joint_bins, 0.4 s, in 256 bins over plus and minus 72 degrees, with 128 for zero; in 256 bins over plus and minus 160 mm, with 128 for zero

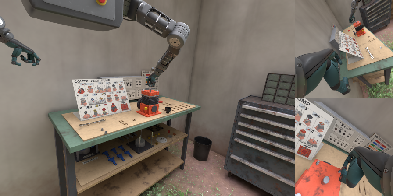R joints -62 36 41 98 84 -32 -36, 200 -636 220, 1 0 -100, 99 -17 1, 3, tips 17 34 106, 18 59 108, 6 45 62, -10 43 56. L joints 30 70 -56 133 74 -50 -23, 341 160 361, -1 0 -100, -26 97 0, 30, tips 15 -16 107, 16 -78 108, 6 -44 74, -10 -40 66. Torso joints 699. Base. Camera -677 209 425, 71 -66 -24, -67 -74 6

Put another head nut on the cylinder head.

130 126 128 128 126 125 127 0 128 128 128 128 128 128 128 128 128 128 128 128 128 128 128 128 128 128 128 80 128 128 128 128 128 128 128 128 128 128 128 128 128 128 128 128
